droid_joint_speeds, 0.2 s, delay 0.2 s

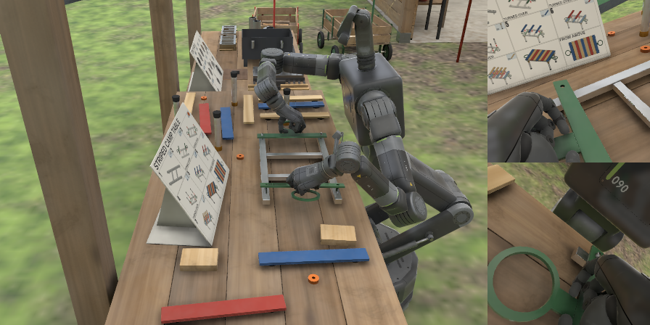R joints 103 19 -91 104 127 -91 -93, 324 -21 835, 1 -1 -100, -100 3 -1, 13, tips 17 27 107, 18 65 108, 6 45 62, -10 43 56, -22 42 51. L joints -5 45 56 126 87 -96 11, 334 405 861, 2 -40 -92, -100 5 -5, 13, tips 18 -27 107, 18 -66 109, 6 -45 62, -10 -43 56, -22 -42 50. Torso joints 162. Base. Camera 540 1693 1717, -1 -86 -51, -100 2 -1

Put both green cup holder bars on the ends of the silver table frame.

[-0.03, -0.01, -0.01, 0.00, -0.03, 0.02, 0.00, 1.00, 0.000, 0.000, 0.000, 0.000, 0.000, 0.000, 0.000, 0.000, 0.000, 0.000, 0.000, 0.000, 0.000, 0.000, 0.000, 0.07, -0.10, -0.02, -0.32, 0.32, 0.00, 0.02, 1.00, 0.000, 0.000, 0.000, 0.000, 0.000, 0.000, 0.000, 0.000, 0.000, 0.000, 0.000, 0.000, 0.000, 0.000, 0.000, 0.000, 0.000, 0.000, 0.00]
